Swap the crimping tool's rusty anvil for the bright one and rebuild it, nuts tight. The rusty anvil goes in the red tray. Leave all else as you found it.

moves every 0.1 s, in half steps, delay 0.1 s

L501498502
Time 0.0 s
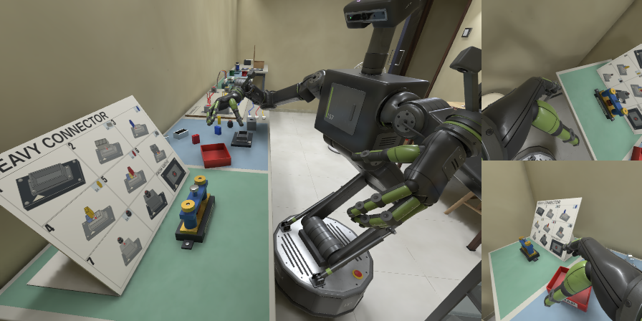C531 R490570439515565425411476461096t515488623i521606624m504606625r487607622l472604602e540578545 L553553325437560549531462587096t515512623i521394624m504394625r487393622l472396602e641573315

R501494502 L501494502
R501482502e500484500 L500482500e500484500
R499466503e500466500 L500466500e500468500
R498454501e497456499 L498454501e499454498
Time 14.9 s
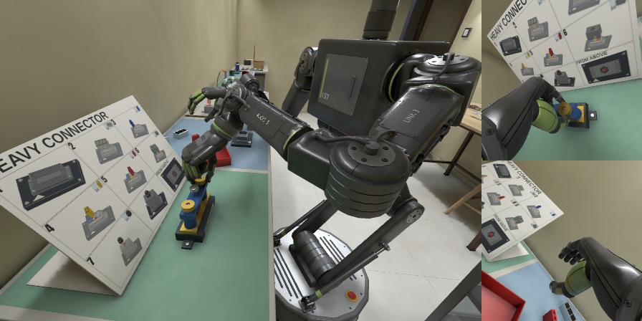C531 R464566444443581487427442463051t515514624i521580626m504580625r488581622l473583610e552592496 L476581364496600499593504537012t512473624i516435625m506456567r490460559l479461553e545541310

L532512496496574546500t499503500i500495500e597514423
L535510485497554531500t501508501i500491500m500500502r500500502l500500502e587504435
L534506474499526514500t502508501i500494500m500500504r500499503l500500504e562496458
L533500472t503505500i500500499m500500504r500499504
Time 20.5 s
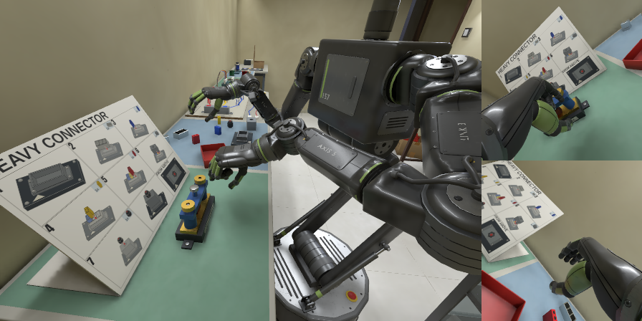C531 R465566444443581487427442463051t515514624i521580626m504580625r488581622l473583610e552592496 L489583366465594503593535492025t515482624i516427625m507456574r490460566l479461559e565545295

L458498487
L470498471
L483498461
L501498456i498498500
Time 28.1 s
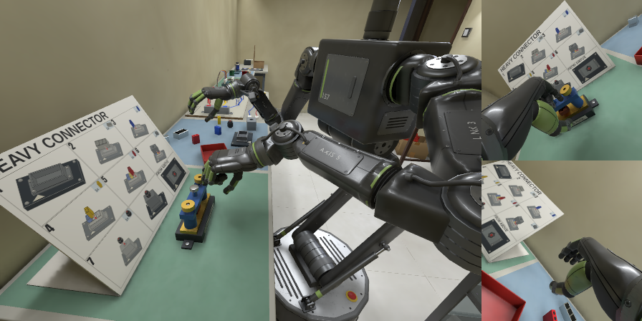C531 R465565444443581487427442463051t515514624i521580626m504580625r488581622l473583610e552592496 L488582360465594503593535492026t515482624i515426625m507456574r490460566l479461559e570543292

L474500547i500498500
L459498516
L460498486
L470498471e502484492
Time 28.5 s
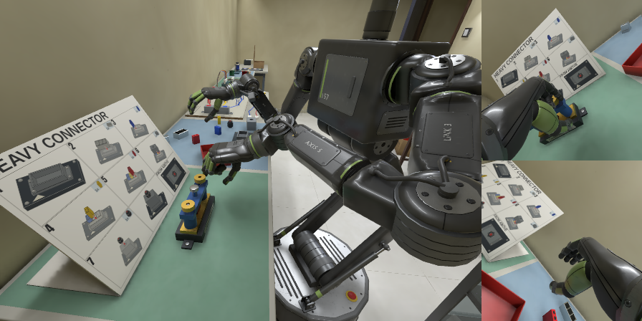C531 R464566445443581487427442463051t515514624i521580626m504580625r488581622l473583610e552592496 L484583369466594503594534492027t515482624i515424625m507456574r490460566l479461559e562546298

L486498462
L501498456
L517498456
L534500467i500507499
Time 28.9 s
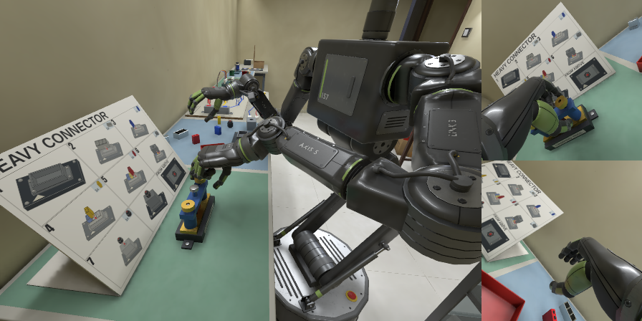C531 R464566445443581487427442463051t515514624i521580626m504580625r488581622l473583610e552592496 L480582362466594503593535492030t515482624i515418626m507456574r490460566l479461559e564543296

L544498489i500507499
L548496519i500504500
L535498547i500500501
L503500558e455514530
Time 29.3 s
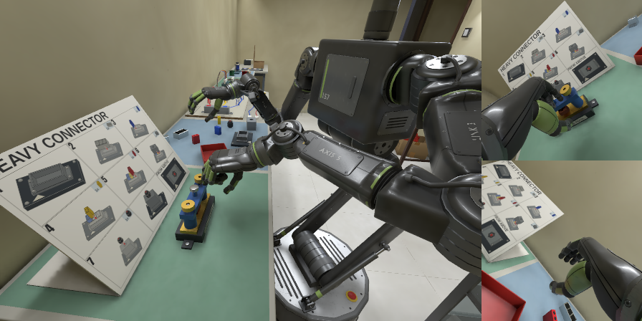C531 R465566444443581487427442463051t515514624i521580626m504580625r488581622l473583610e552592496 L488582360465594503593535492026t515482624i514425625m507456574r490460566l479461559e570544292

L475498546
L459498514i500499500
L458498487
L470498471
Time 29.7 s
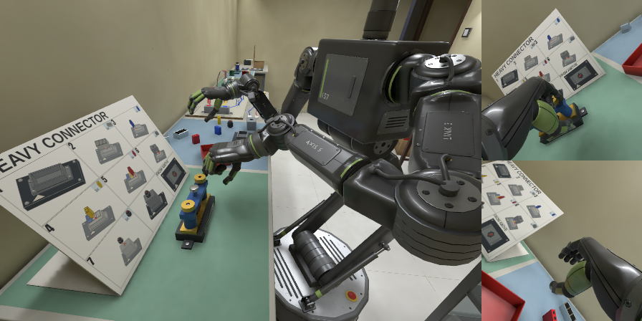C531 R464566445443581487427442463051t515514624i521580626m504580625r488581622l473583610e552592496 L484583369466594503594534492027t515482624i515424626m507456574r490460566l479461559e562546298

L486498462
L502498455i499503499
L514498467i500506499
L512498484i500507499
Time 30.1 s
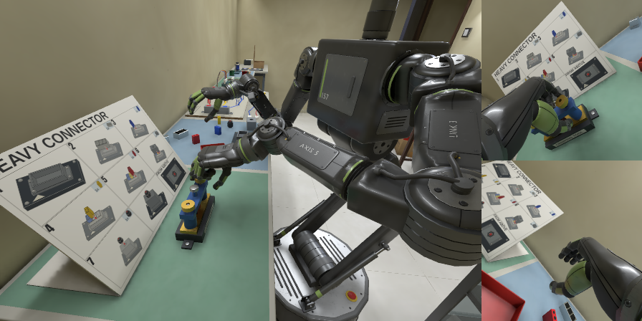C531 R464566445443581487427442463051t515514624i521580626m504580625r488581622l473583610e552592496 L480583362466594503594534492030t515482624i514419626m507456574r490460566l479461559e564544296

L506498499i501507499
hold
Li502505500
hold
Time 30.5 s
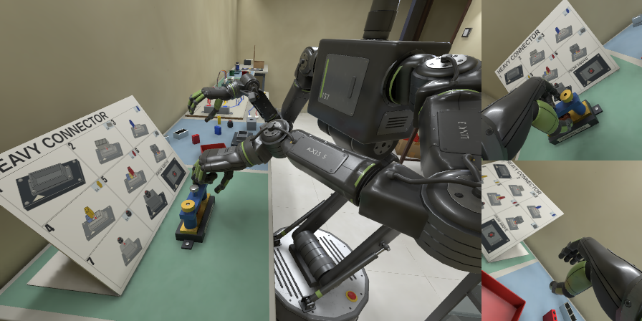C531 R464566444443581487427442463051t515514624i521580626m504580625r488581622l473583610e552592496 L481583360466594503594535492027t515482624i514423625m507456574r490460566l479461559e566543294

L502498499
L495498491
L488498491499510494500t501498500
L477494499494530481500t501491499i501507499m500500499r500500499l500500499
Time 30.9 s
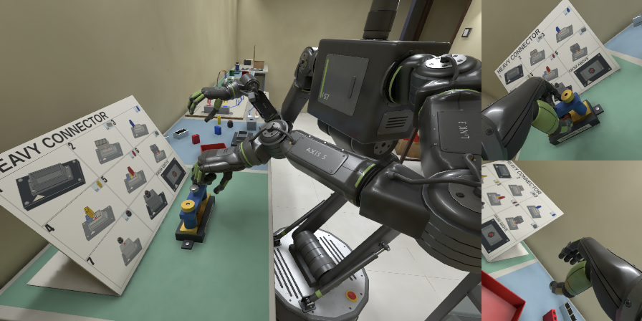C531 R464566444443581487427442463051t515514624i521580626m504580625r488581622l473583610e552592496 L480583359466594504594534492026t515482624i515426625m507456574r490460566l479461559e566543294

L471492509492546473500t501483497i501514497m500500497r500500497l501500497
L475486516490552469500t500501500i499498500m500500501r500500501l501500500
L489486525484556468500t500506501l500500501
L498486529483554470500t499501501i499494502l500500502
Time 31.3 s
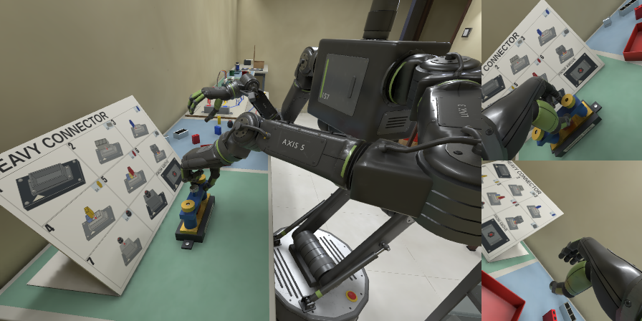C531 R464566444443581487427442463051t515514624i521580626m504580625r488581622l473583610e552592496 L476582360485599506592516463012t516473623i516435624m507456572r491460564l479461558e559531295

L503490521490534483500i500497501
Lt500495500
Lt500495500
Lt500497499i500504499m500500499r500500499
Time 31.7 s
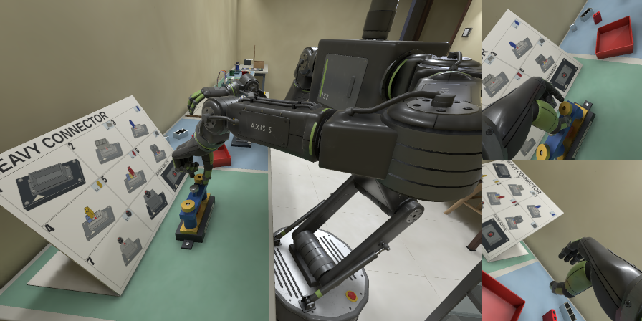C531 R464566445443581487427442463051t515514624i521580626m504580625r488581622l473583610e552592496 L475580364500600500580500440018t515475624i515427625m507456575r490460566l479461560e551525300

Lt501491498i501511498m500500497r500500498l500499498
Lt502484496i502518496r500500497l501500497
Lt502481494i502518495m500500497r500500497l501500497
L503498501500498500500t502483495i502515496m500500497r500500497l501500497
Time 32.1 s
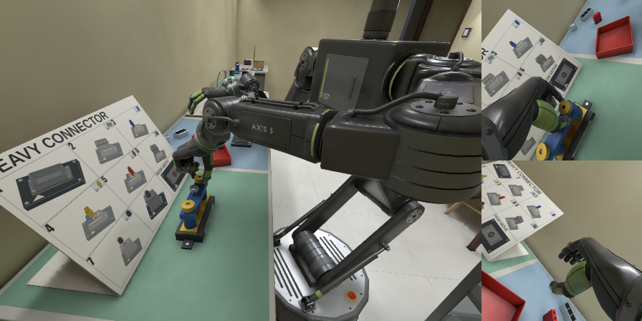C531 R464566444443581487427442463051t515514624i521580626m504580625r488581622l473583610e552592496 L476580364500600500580500440012t515471624i516433624m507456572r491460564l479461558e551525300

L503496501500490500500t502483495m500500497r500500497
L501496502500478500500t502483495i502515496m500500497r499500497l500500498
L502492503500456500500t502482495i502516496m500500497r499500497l500500498
L502488503500446500500t502481494i502516495m500500497l500500498
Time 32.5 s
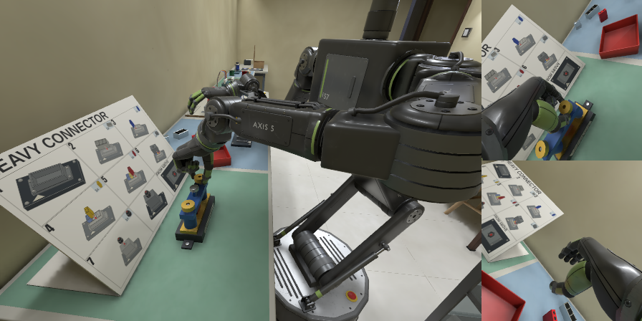C531 R464566444443581487427442463051t515514624i521580626m504580625r488581622l473583610e552592496 L476580364500600500585500447011t515471624i516433625m507456568r490460561l479461555e551524300

L501490502501464502500t502480493i502518494m500500497r500499497l500499498e492492507
Lm500500497e498494501
Lm500499498l500499499
Li503517495m500499498r500499499l500499499
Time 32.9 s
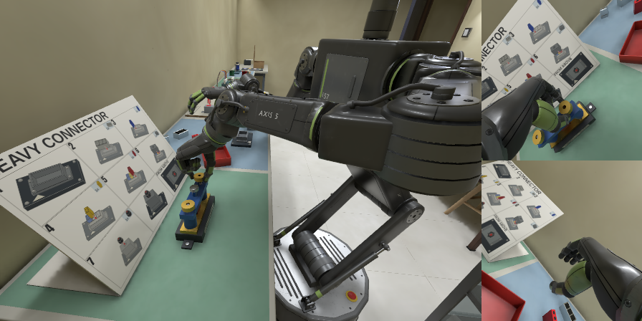C531 R464566444443581487427442463051t515514624i521580626m504580625r488581622l473583610e552592496 L476579364500600501596500471010t514471624i515434625m507456565r490459558l479460552e551523301

L501496502500498500500
L501500502500490500500
L503504501500474500500t503480494r500499499l500499499
L504504503500438500500e480526521
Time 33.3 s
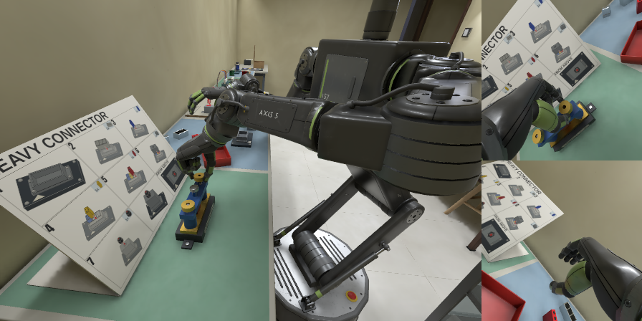C531 R464566444443581487427442463051t515514624i521580626m504580625r488581622l473583610e552592496 L476579364500600501597500474011t514470624i515434625m507455563r490459557l478459551e550523301

L502502503499404498500
L503498505500390500500
L501496506500388500500e437504576
L501492506498402501500
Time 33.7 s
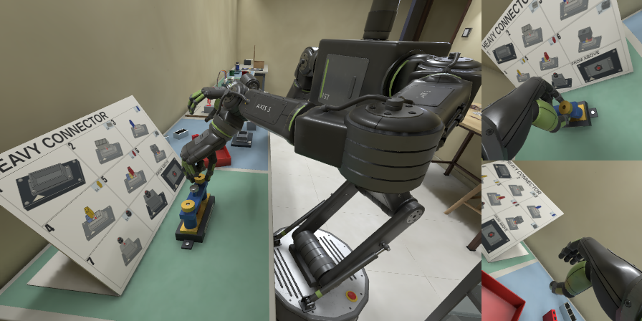C531 R464566444443581487427442463051t515514624i521580626m504580625r488581622l473583610e552592496 L476580364501600501594499535011t514471624i515434625m507455563r490458556l478458551e543528309

L500488504498424501500e460496559
L501492502498458501500
L501494502
L501496502500498500500
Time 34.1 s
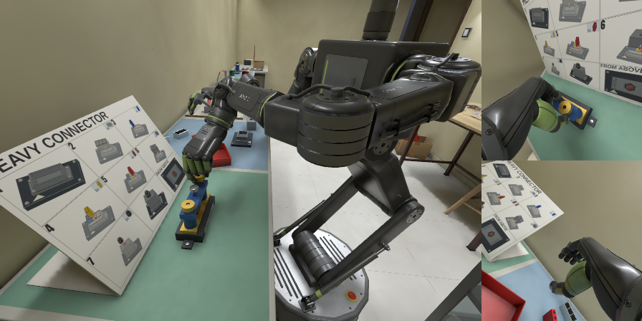C531 R464566445443581487427442463051t515514624i521580626m504580625r488581622l473583610e552592496 L477579365500600500561500579011t513470624i515434625m507455563r490458556l478458551e534528321

hold
hold
L500502500
L500506500t504485496i502514496r500499500
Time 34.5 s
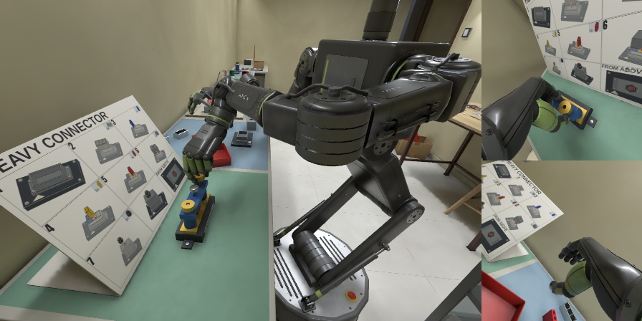C531 R464566444443581487427442463051t515514624i521580626m504580625r488581622l473583610e552592496 L477579365500600500560500580011t513470624i515433625m507455563r490458556l478458551e534528321

Lt501495499i500505499
Lt500501500i500499500r500501500
Lt500503500i500497500r500501500
Lt501504500i501495500
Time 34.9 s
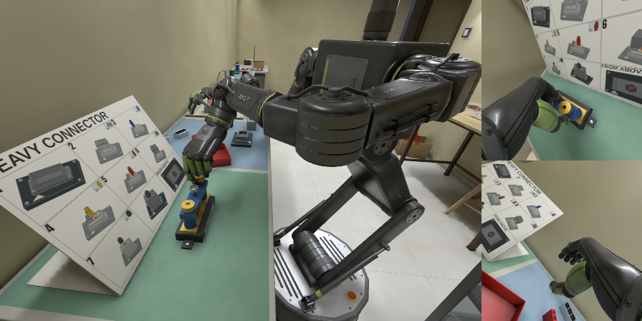C531 R464566444443581487427442463051t515514624i521580626m504580625r488581622l473583610e552592496 L476579365500600500560500580013t513472624i515432625m507455563r490458556l478458551e534528321

Lt502507500i501494500m500501505r500501504l500502504
Lt502507500i500496500m500502507l500501503
Lt501504500i499499500m500502507r500501507l501502505
L503498498m499500506l501501502
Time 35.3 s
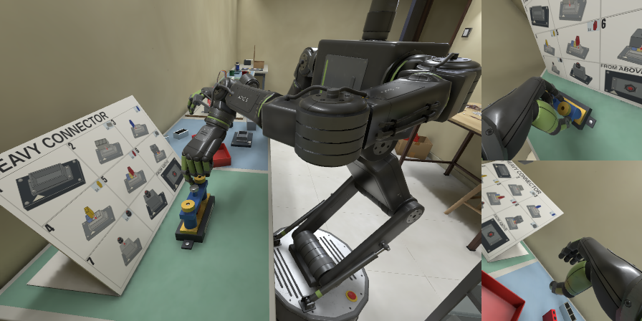C531 R464566445443581487427442463051t515514624i521580626m504580625r488581622l473583610e552592496 L476580365500600500560500580022t514479624i515426625m507457567r491459559l478459553e534528321

Li500501500m499499505r500501503l500500502
L503498498500508500500m500499503r500500502l500500502
L500498496500546500500r500500502
L496498493500588500500l500500502
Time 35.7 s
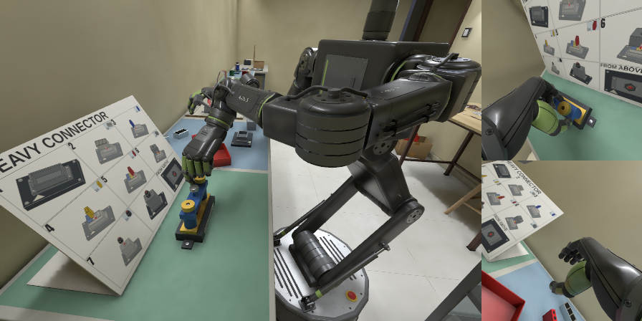C531 R464566445443581487427442463051t515514624i521580626m504580625r488581622l473583610e552592496 L476580365500600500562500578023t514480624i515426625m506457573r491460564l478460556e534528321

L501498493500608500500l500500502e557484422
L503498496500610500500
L503496501501602502500l501501501
L503498501501596502500e541484459
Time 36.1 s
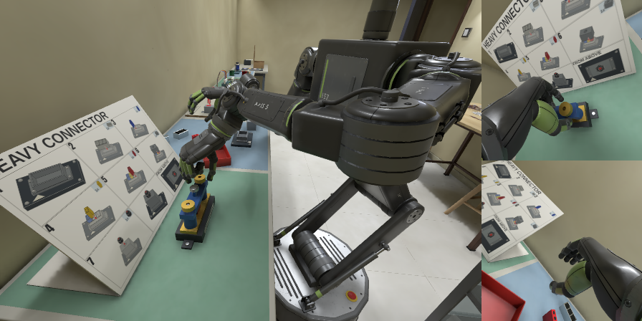C531 R464566444443581487427442463051t515514624i521580626m504580625r488581622l473583610e552592496 L476580364501600500598499517023t515480624i515427625m506457574r491460565l478460559e545525306

L500498500501588502500
L498496501501578502500
L500496500503572501500
L499498498501572502500
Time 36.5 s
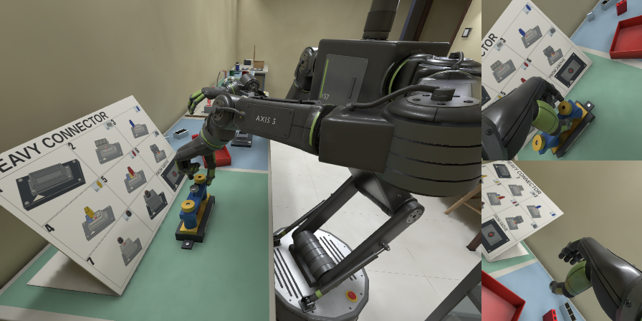C531 R464566444443581487427442463051t515514624i521580626m504580625r488581622l473583610e552592496 L476580364500600500588499453023t515480624i515427625m506457574r491460565l479461559e551523301

L500498500500574500500
L502498503500574500500e480550525
L502498503501562502500t501495500i500504500e478560531
L504500503500532500500
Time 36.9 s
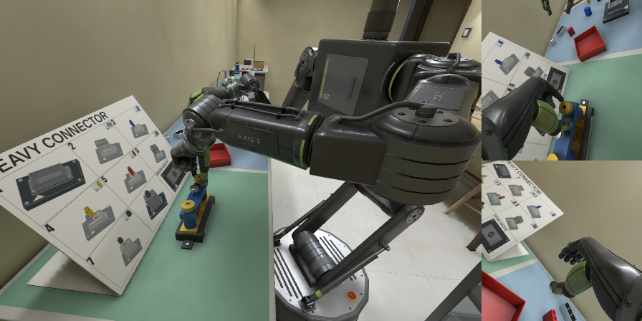C531 R464566444443581487427442463051t515514624i521580626m504580625r488581622l473583610e552592496 L475579364500600500550500414023t514480624i515427625m506457574r491460565l479461559e548530303

L503498501t500496500i500504500
Lt500497500i500504500
Lt500497500i500504500
Lt500497500i500504500
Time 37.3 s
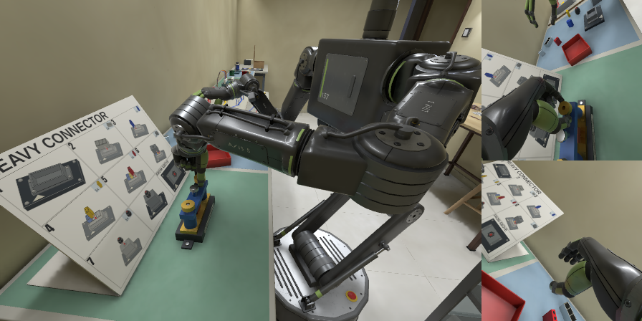C531 R464566444443581487427442463051t515514624i521580626m504580625r488581622l473583610e553592496 L476580365500600501537501407016t515475624i515431625m507457574r491460565l479461559e547534306

Lt500496500i500499500
Lt500495499i501506499
Lt501488497i502513497m500500497r499500498l500500498
Lt501483495i502520494r500500497
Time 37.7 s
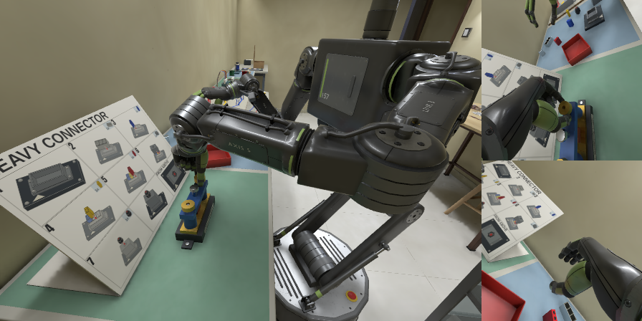C531 R464566444443581487427442463051t515514624i521580626m504580625r488581622l473583610e553592496 L475580365500600501538500407014t515473624i515432625m507457574r491460565l479461559e547534306

L503498501500496500500m500500497l501500497
L502498499500486500500t502481494i503520494m500500497r500500497
L502496499500468500500t502483495i503517495m500500497r500500497l501499497
L503496501501446502500t501490498i502510498m500500497
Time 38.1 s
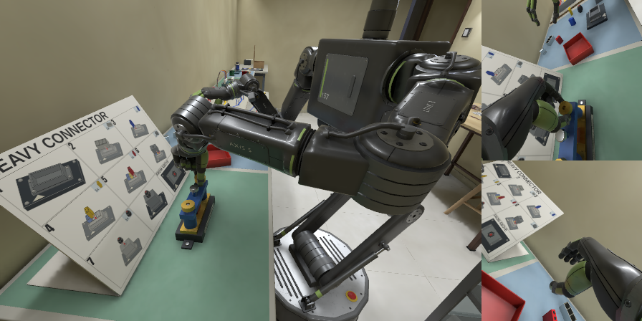C531 R464566444443581487427442463051t515514624i521580626m504580625r488581622l473583610e553592496 L475580365500600501542500409011t515472624i515435625m507456570r491460562l479461556e548533305

L503496501501430502500t500491498i501509498m500500497r500500497l500500498
L504496503500422500500i501510497m500500497l500500498e514502488
L502496503500418500500t501487496i501513496m500500497r500499497l500500498e507536501
L502496503503418501500t502485496i502515496l500499498e500562516
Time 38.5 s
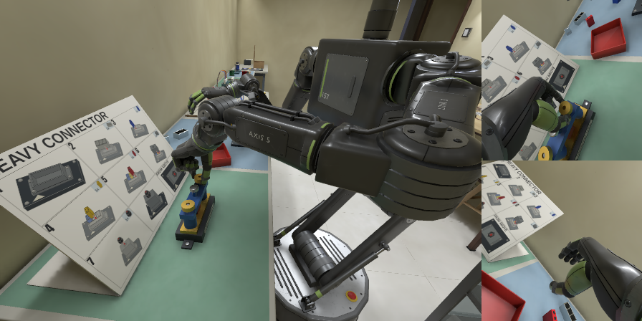C531 R464566444443581487427442463051t515514624i521580626m504580625r488581622l473583610e553592496 L476580364500600500580500440012t514472624i515434625m507456566r491460559l479460553e552532301

L502492503503420501500t504483495i503516495m500499498r499499499e490556526
L500488504500424500500t504480494i503518494r499499499l500499499e476528532
L500490504500446500500t504478493i503520493l500499499e476510527
L500492504500476500500r500498499e487504514
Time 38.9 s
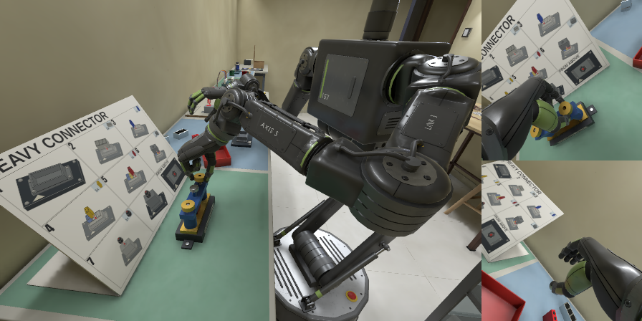C531 R464566444443581487427442463051t515514624i521580626m504580625r488581622l473583610e552592496 L476579364500600501600500495012t514473624i515435625m507456563r490459557l479459551e550542305

Li503519494
Lt505478493
hold
L501490502500492500500
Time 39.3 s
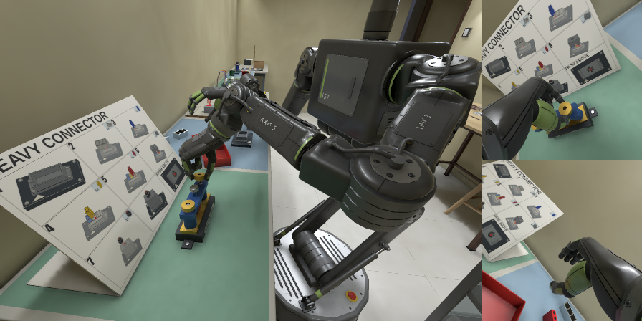C531 R464566444443581487427442463051t515514624i521580626m504580625r488581622l473583610e552592496 L476579364499600500600500506012t513473624i515436625m507455563r490457556l478459551e549542307

L500482500500482500500
L503476505500490500500
L509474508499508498500t503482495i503516495
L527486524499534498500t502489497i502510497m500499499
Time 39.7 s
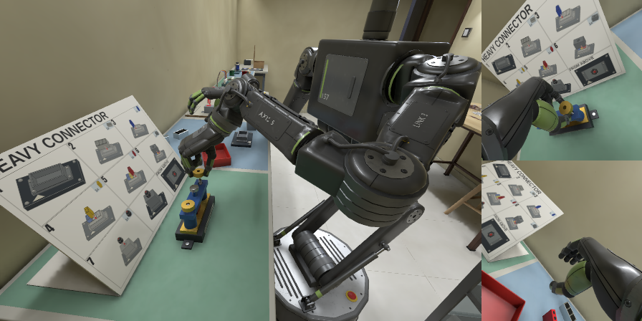C531 R464566445443581487427442463051t515514624i521580626m504580625r488581622l473583610e552592496 L476576365499600500599501513011t516472624i515435625m507455563r490457556l478459551e547542308

L545512543500556500500t501486496i502512496
L556538555500566500500t501484495i502515495
L556550558500564500500t501482495i502517495
L549564550502558499500t502480494i503519494
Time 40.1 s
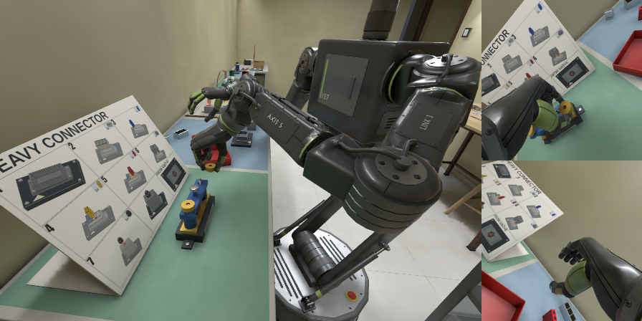C531 R464566444443581487427442463051t515514624i521580626m504580625r488581622l473583610e552592496 L483578373500600500597500477012t516472624i515435625m507454562r490457556l478459551e550543306

L537576537502548499500i504520493e517528497
L523574521500534500500
L510558510501518502500
L504542503
